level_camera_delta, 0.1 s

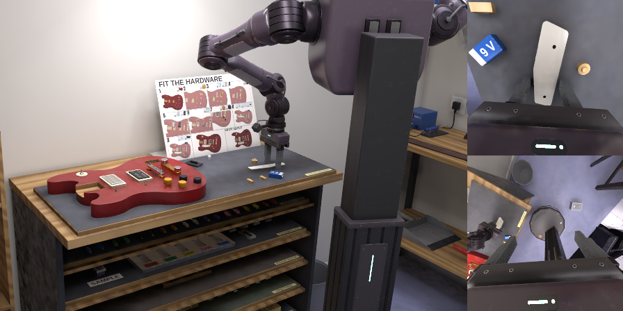R 510 275 1915, -1 100 0, 94 1 -33, 110. L 173 686 1935, 0 100 0, -53 0 85, 54. Base. Camera 714, 2 32 95, 100 -5 0

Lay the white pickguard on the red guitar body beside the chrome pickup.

R500500500 L501500500500500500484
